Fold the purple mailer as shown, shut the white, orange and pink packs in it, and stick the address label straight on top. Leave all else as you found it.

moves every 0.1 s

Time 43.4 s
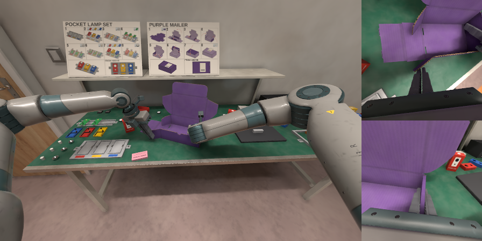C534 R536617395527558576594501465009e589537323 L460614378533593514591473467004e368546322

L502508549497501502500
L515502548495502503500
L531500540493502503500
L545500525492502504500e559494539
L552500510492502504500
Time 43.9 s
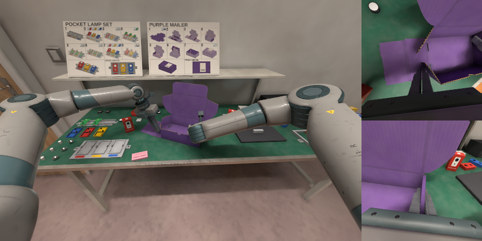C534 R536617395528559576594501465009e589537323 L468616395530595505591473467004e385547336

L552499491492502504500
L547499475492502503500
L534499464
L521499461497501501500
L507499474
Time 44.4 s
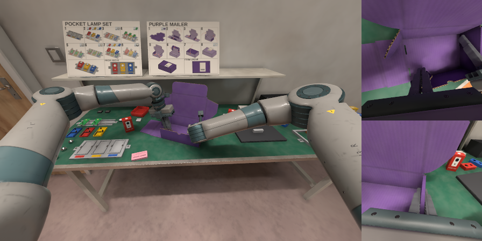C534 R536617395527559576594501465009e589537323 L485616386525597495591474467004e398544343

L499497494500500499500e498497499
L491484519501500499500
L485467535502499499500
L477451539504499499500
L470449534506498498500
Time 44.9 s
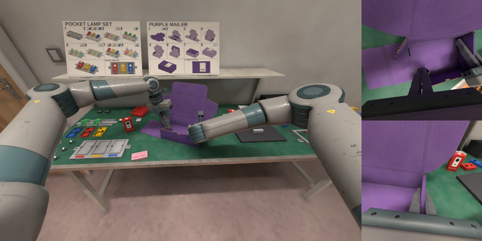C534 R536617395527559576594501466009e589537323 L481607393527596497591474467004e397541342

L463466529511497496500e472490484
L460487527517495494500e458501477
L461502526521494493500e452511473
L465507527522494492500e454516472
L472513529521494493500
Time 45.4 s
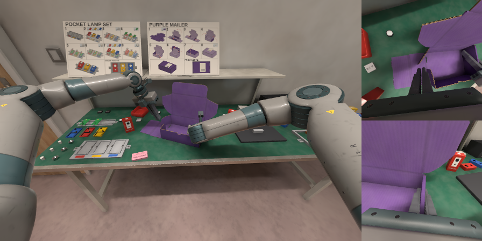C534 R536617395527558576594501466009e589537323 L466600405534592521591474467004e381541333

L479522532517495494500
L493535531509497497500
L507542529503499499500
L525535522502500499500
L537522512505499499500e523509517
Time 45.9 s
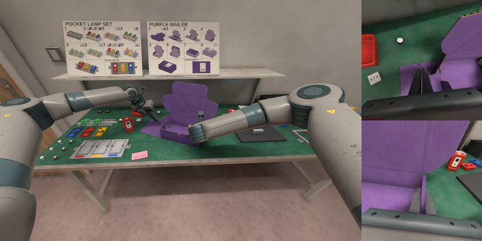C534 R536617395527559576594501466009e589537323 L463614417538586534591474467004e380550333

L539509490506498498500e510501507
L536502469
L534500459
L537499462
L544500477
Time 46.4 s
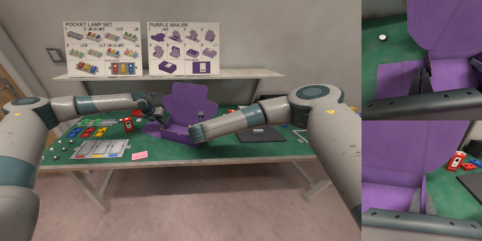C534 R536617395527558577594501466010e589537323 L479616408538583540591474467003e383550335

L549500491e533499520
L547501507e541497523
L539499518e538498520
L521499515
L503498504
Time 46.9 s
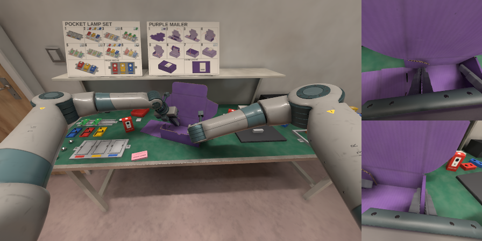C534 R536617395528559576594501465010e589537323 L496616409538584539591474467003e396548342

L484489492497501501500
L473479486494502502500
R503503503 L471470487494502502500
R503500504506500497500 L474468490
R503498505e494501502 L479467496498501501500
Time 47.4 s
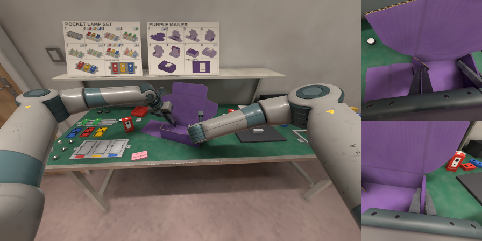C534 R536617395528558576594501466010e589537323 L487608406538586534591473467004e389544338

R505496506505500498500 L482467499499500501500
R516497507505496498500 L492472495497496503500
R530499508504493499500 L501481487496492505509
R538500508503490499500e541499485 L512492481494490507500e521481509
R539501508503490499500e541499484 L518499480494489507510
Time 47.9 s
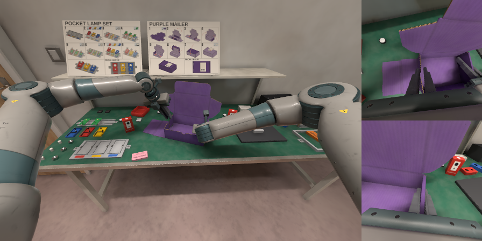C534 R542616398523556579596501472009e597535319 L484598402531589532594476474013e390537337

R535501507503490499500e537500484 L519502480493490507500
R533501507503490499500 L517503481493490506511
R533502507502490499500 L516502481493490506500
R533502507502490499500e540510480 L515501481494490506510
R533502507502490499500 L514503481494490507500
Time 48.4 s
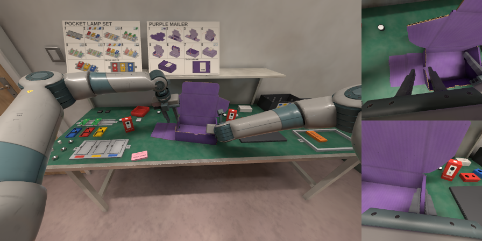C534 R555616401512556582599500486009e612533312 L490599394518594527598483491044e401532341

R533501506503490500500 L510507481494490507510
R532501506503490500500e538515477 L501515482494491506500
R532501506503490500500e538520476 L492522484495492505506
R531502506502490500500e534519477 L481528489
R529502506503491499500 L475530495499499501500
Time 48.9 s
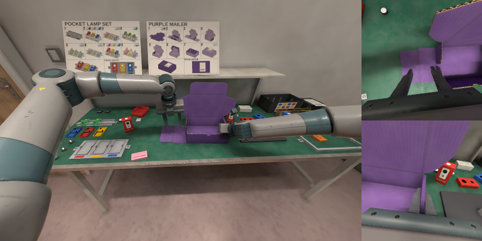C534 R567616404500556583600501499009e626537302 L490606387507597521600492504060e406531343

R519505504 L474530499
R507508502504498500500 L478528500
R501511501504500500500 L488524500
R500513501 L498518500e501508502
R501512500505500500500
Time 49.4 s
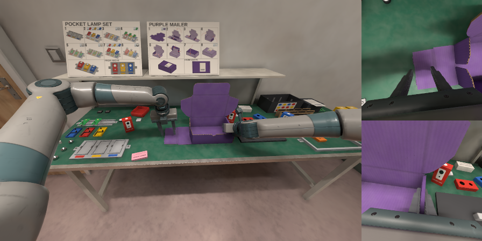C534 R571616405497557582600500504010e630538300 L482617388508597521600491504060e399538342

R501511500 L503504500
hold
hold
hold
hold
L500498500
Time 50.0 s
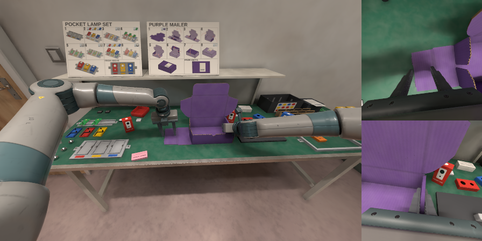C534 R570617405497558582600500504010e629537301 L483618388508597521600491504060e400538343

hold
hold
L500499499
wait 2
L500503505500499500500
L500507509
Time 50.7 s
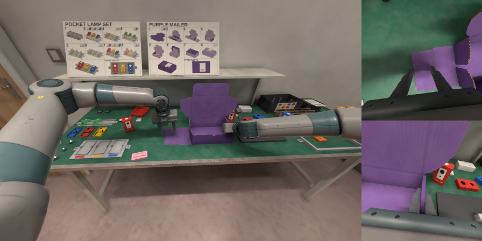C534 R570617405496558582600500504010e629537301 L483618388508597522600491504060e400538343

L503508508
L506505503
L509502500
L510501499
L508498500
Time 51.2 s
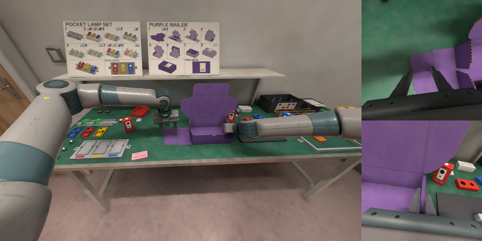C534 R571617405497558582600500504010e629537301 L484620390506597521600492505062e403539344

L506495499
L506489499
L508483499
L510479499
L514476499
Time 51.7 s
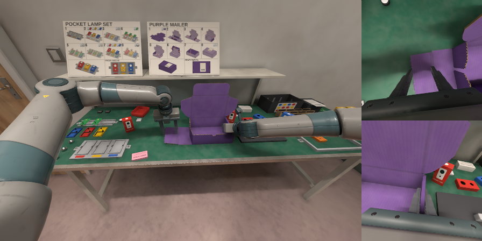C534 R571617405497558582600500504010e629537301 L485616390506598521600493505063e404537344

L518475499e510486501
L522476500
L526478500
L529482500
L529486501
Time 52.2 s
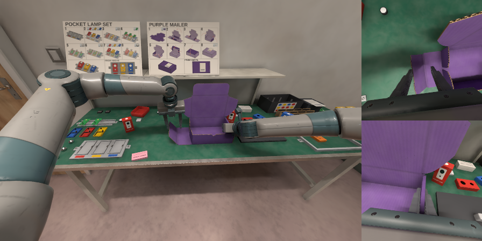C534 R571617405497558581600500504010e629537301 L492606390506598521600493505061e410531345

R502509500 L524488501501500497489
L498492500506499492500
L468496499511498487467
L443504502514497482500e409521465
L437511507514497479484
